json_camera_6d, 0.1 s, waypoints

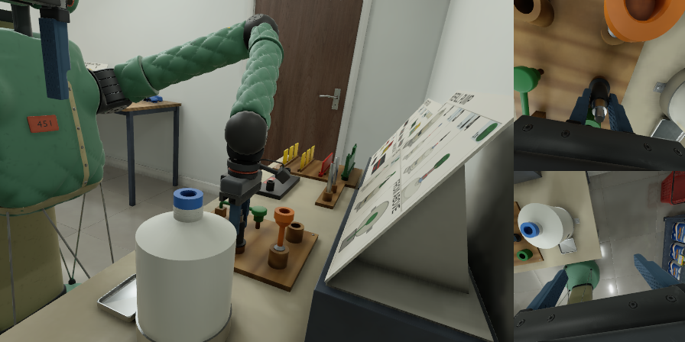R -226 -70 261, -10 94 31, -36 26 -90, 110. L -41 121 686, -10 95 31, -40 25 -88, 29. Camera 394, 10 -95 -31
{"right": {"position": [-0.226, -0.070, 0.261], "rotation": [0.927, 0.201, -0.318, -0.363, 0.258, -0.895], "gripper": 0.110}, "left": {"position": [-0.041, 0.121, 0.686], "rotation": [0.912, 0.210, -0.352, -0.398, 0.249, -0.883], "gripper": 0.029}}

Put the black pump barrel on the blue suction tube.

{"right": {"position": [-0.225, -0.070, 0.261], "rotation": [0.927, 0.200, -0.318, -0.363, 0.257, -0.896], "gripper": 0.110}, "left": {"position": [-0.041, 0.120, 0.685], "rotation": [0.913, 0.207, -0.353, -0.398, 0.253, -0.882], "gripper": 0.000}}
